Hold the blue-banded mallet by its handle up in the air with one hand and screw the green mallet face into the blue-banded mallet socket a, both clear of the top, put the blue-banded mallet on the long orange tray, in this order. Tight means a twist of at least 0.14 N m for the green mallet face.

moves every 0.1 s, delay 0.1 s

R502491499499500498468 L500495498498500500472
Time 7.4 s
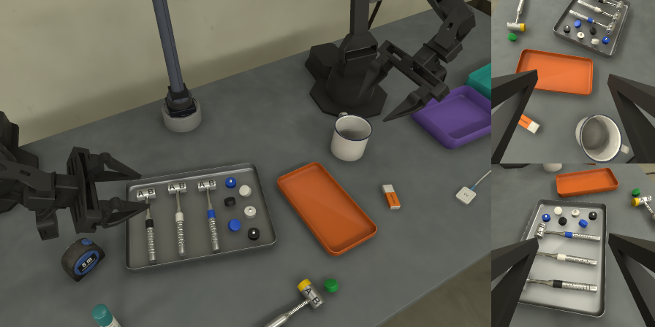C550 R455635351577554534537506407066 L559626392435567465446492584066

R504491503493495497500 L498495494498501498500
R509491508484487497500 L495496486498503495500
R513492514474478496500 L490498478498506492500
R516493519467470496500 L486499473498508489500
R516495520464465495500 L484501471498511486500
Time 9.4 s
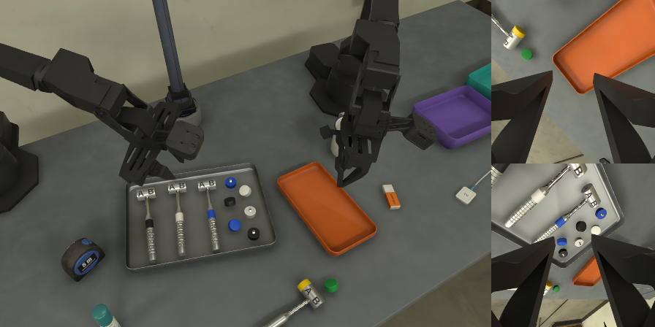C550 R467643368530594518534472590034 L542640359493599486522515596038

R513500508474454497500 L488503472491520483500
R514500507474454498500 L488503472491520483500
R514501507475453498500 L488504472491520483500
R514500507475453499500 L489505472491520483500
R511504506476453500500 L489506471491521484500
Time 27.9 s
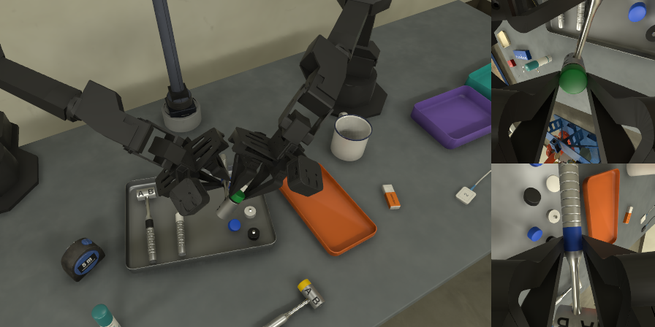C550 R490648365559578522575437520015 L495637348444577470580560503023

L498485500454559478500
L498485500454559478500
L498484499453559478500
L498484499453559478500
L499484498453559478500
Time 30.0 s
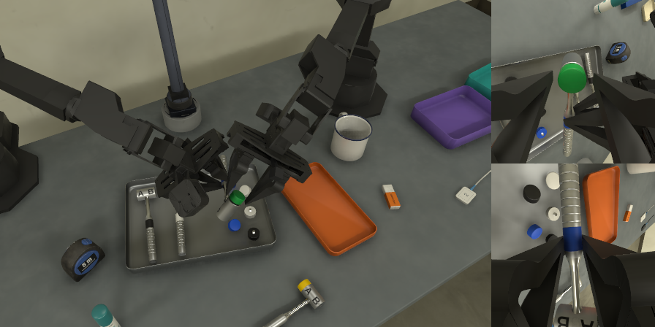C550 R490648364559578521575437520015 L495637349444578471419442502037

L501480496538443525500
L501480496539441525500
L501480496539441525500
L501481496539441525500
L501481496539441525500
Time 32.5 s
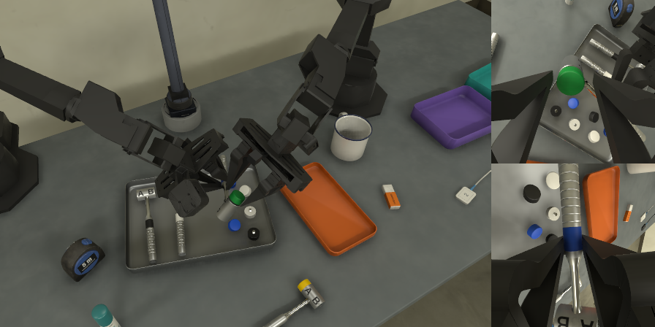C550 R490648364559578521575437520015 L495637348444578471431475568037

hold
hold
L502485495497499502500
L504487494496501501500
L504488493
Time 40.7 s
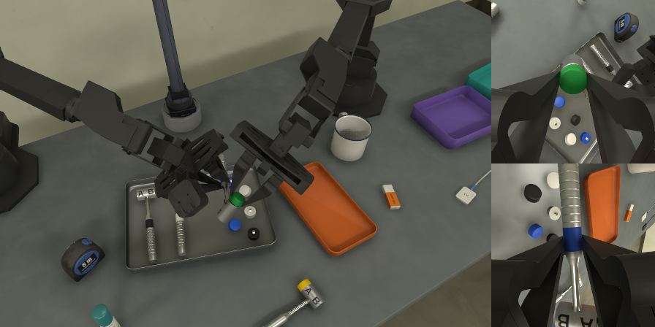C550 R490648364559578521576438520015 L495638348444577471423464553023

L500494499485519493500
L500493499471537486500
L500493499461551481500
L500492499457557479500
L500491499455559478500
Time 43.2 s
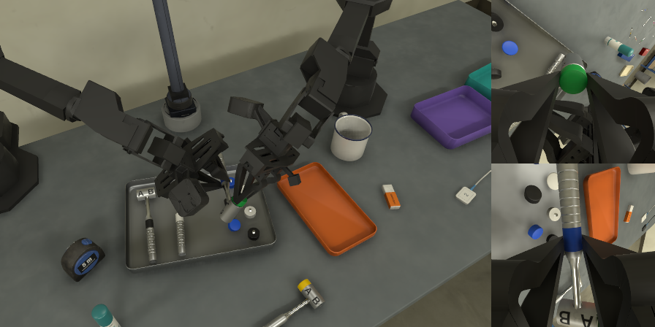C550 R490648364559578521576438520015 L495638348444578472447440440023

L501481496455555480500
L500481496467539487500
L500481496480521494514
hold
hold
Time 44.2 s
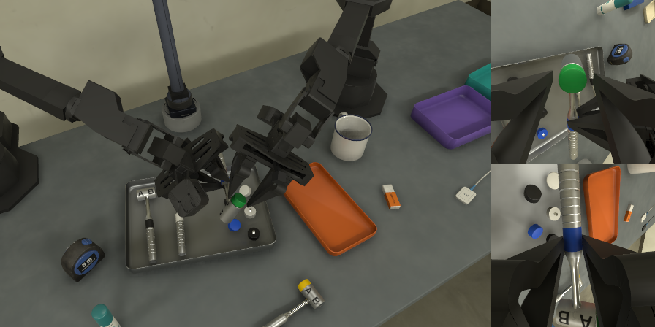C550 R490648364559578521576438520015 L496638348444578471419441497037

L500481497538443525500
L500481497539441525500
L500482497539441525500
L500482497540441525500
L500482497540441525500
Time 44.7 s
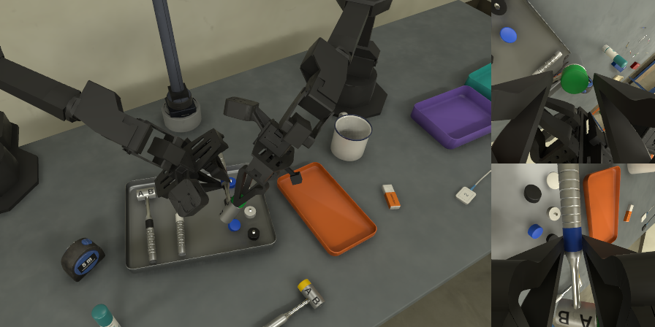C550 R490648364559578521576438520015 L496638348444578471478452415037

L500482497540441525500
L500482497539441525500
L500482496539441525500
L500482496540440525500
L500482497540440525500
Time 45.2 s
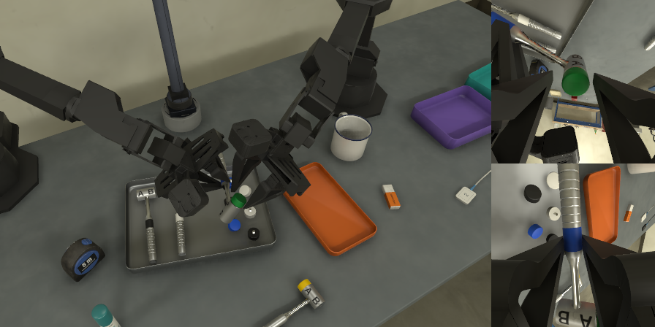C550 R490648364559578521576438520015 L496638348444578471562516423037

L500482497540441525500
L500482497539441525500
L500481497539441525500
L500482497539441525500
L499482497539441525500
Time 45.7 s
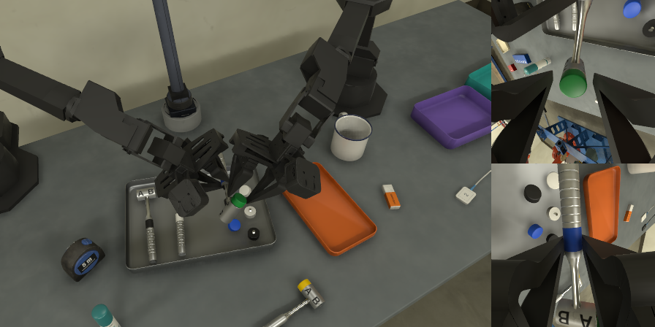C550 R490648364559578521576438520015 L496638348444578471576562519037

L499482496539441526500
L499482496539441526500
L499482497540441526500
L500483497540441525500
L500483497541440525500
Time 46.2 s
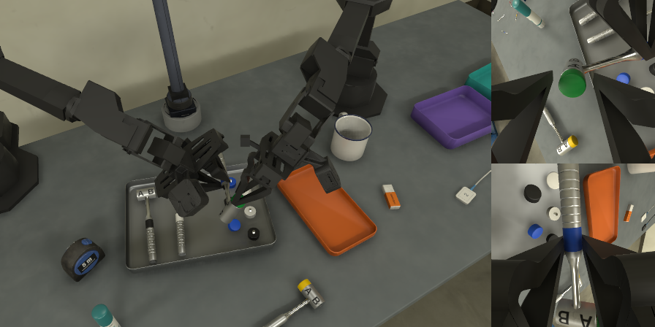C550 R490648364559578521576438520015 L495638348444577471504538592037

L500483497540441525500
L500483497540441525500
L500482497537444524500
L500482497526460518500
L500482497512478510500
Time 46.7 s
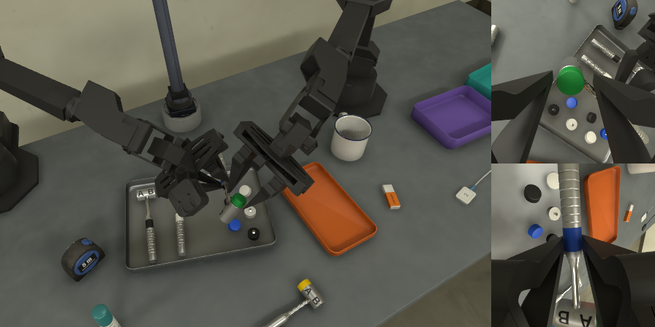C550 R490648364559578521576438520015 L495638348444578471428472564037

L500482497502492505500
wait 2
L502490496498499502500
L505497496498499501500
L505498496
L505499496499499500462
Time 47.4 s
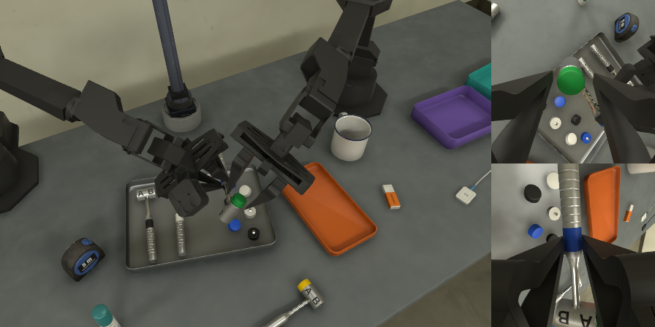C550 R490648364559578521576438520015 L496638348444577471423464553037

hold
L502495498499500501500
hold
L502493497496503500500
L501492497484519494500
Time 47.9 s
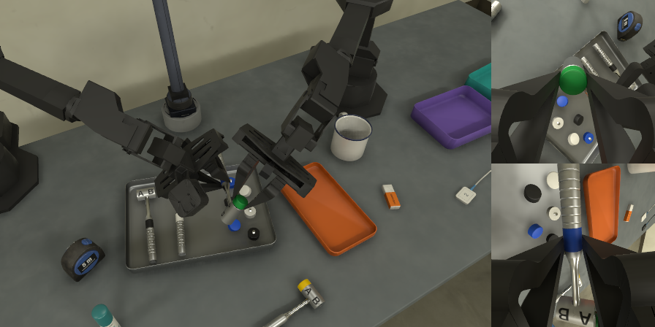C550 R490648364559578521576438520015 L496640347444578471423464553023

L501492498471537487500
L501491498461551481500
L501491498457556479500
L501491499456558478500
L500490499455559478500
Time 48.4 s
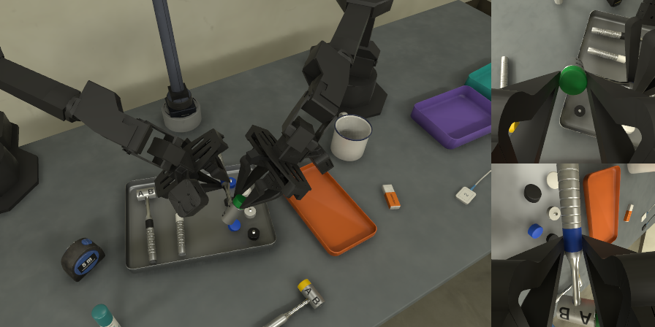C550 R490648364559578521576438520015 L497640347444578471466510593023

L500489499455559478500
L500489499454559478500
L499488499454559478500
L499488499454559478500
L499487499455559478500
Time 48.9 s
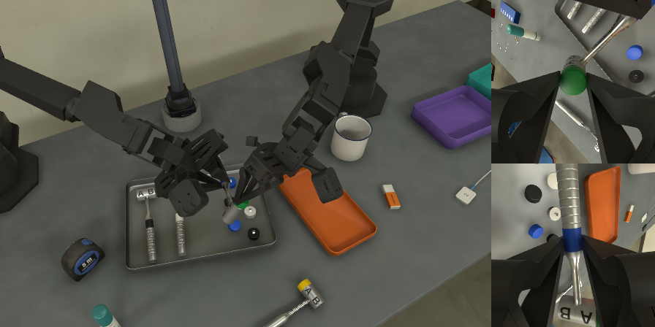C550 R489648364559578521576438520015 L497640347444578471553561559023

L499487499455559478500
L499486499454559478500
L498485498454559478500
L498485498454559479500
L498484498454559479500
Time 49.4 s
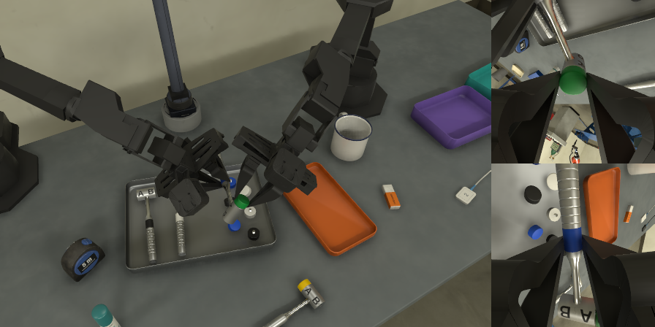C550 R490648364559578521575438520015 L497640347444578471578537449023

L498484498454559479500
L498483499453559479500
L498483498453559479500
L498482498453559479500
L498482498453559479500
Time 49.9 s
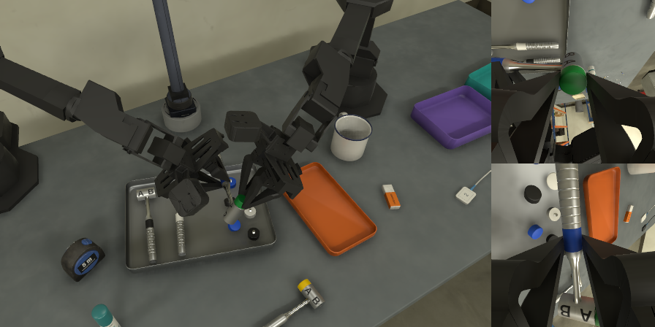C550 R490648364559578521575438520015 L497640347444578471517477404023

L498482498453559479500
L498481498453558479500
L498481498453558479500
L498480498452558479500
L498480498454556480500
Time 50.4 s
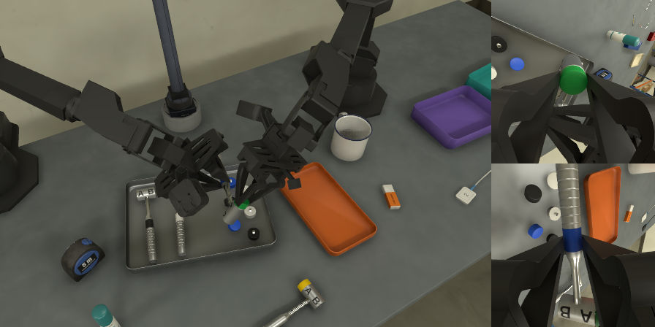C550 R490648364559578521576438520015 L497640348444578472434438458023

L498480498466540486500
L498480498480521494514
hold
hold
L498480499
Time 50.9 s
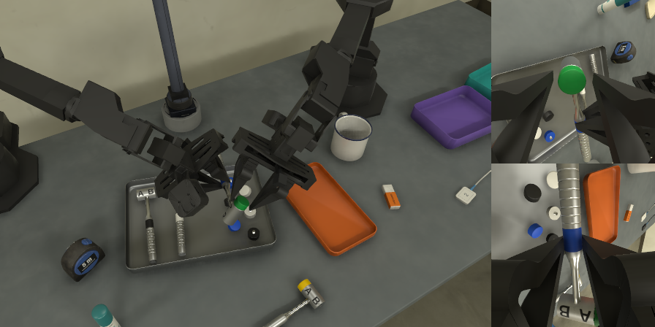C550 R490648364559578521575438520015 L497640347444578471417445510037

L498480499498497503500
L498480499510482509500
L498480499523463516500
L498480499533450522500
L498480498537444524500
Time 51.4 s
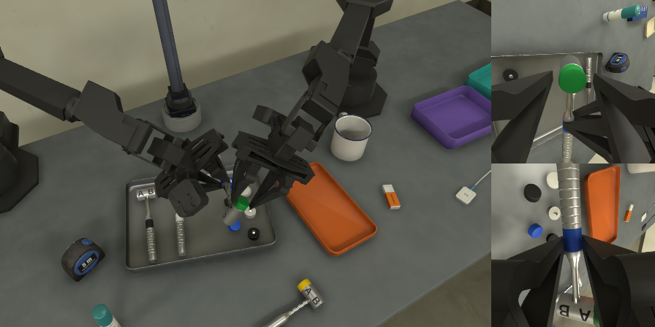C550 R490648364559578521575438520015 L497640347445578471424438479037

L498480498538442525500
L498480498539442525500
L498480498538442525500
L498480498538442525500
L498480498538442525500
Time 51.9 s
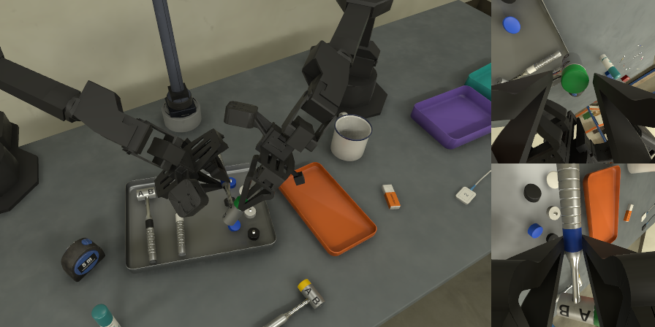C550 R490648364559578521575438520015 L497640347444578471495462407037

L498480498539442525500
L498480498539442525500
L498480498539442525500
L498480498538442525500
L498480498538442525500
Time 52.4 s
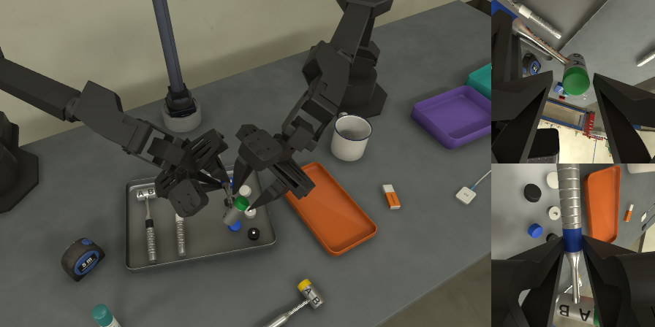C550 R490648364559578521575438520015 L497640348444578471572528436037

L498480498538442525500
L498480498539442525500
L498480498539442525500
L498481498537445524500
L498480497525461518500
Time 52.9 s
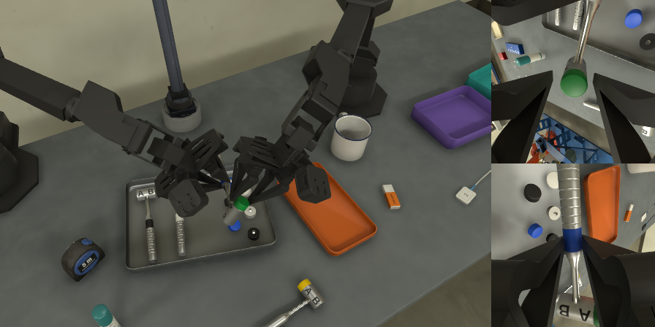C550 R490648364559578521575438520015 L497640348444578471570563535037

L498481497511478510500
L499481497
hold
L499481497
L502485494496500502500
L505489491496501502500
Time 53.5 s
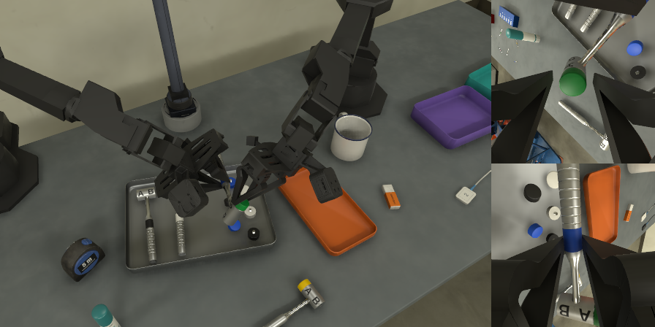C550 R490648364559578521575438520015 L497640347445578471550559563037

L506490490
L505491490497500501462
hold
hold
hold
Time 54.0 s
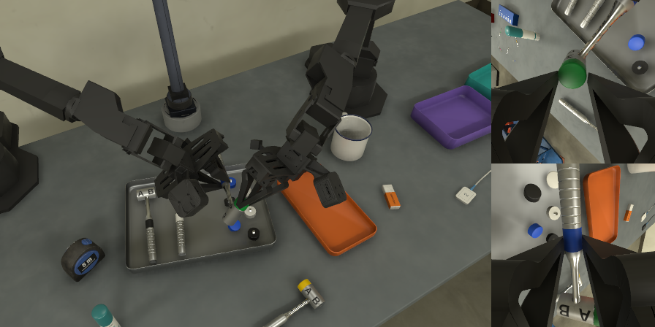C550 R490648364559578521575438520015 L498640346444578471551560562025

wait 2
L500488496495503501500
L500487496484518494500
L500487497470536487500
L499486497460550482500
L499486498456556480500
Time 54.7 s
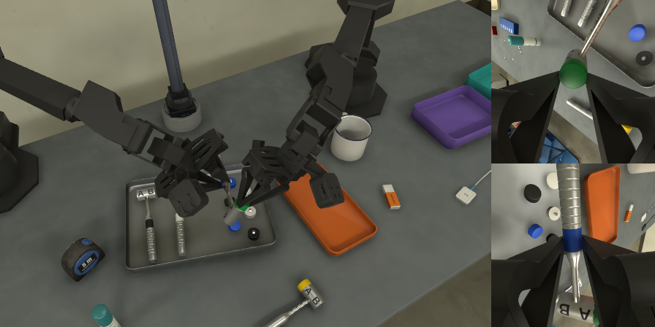C550 R490648364559578521575438520015 L498640346444578471564563544024

L499486499456557479500
L499486499455557479500
L500485500455557478500
L500485499457554479500
L501485499468538486500
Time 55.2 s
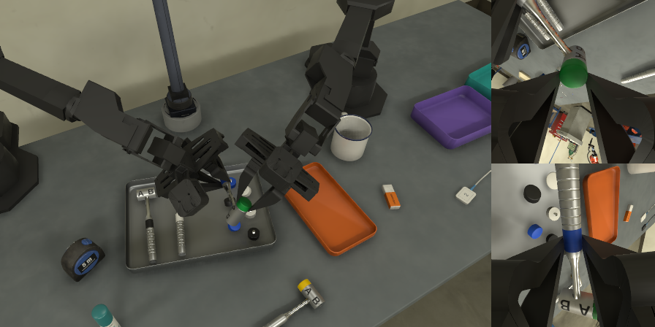C550 R490648364559578521575438520015 L498640346444577471576535446023

L501484498481521493500
L502484498
hold
L502484498494502500500
L502484498487512496500
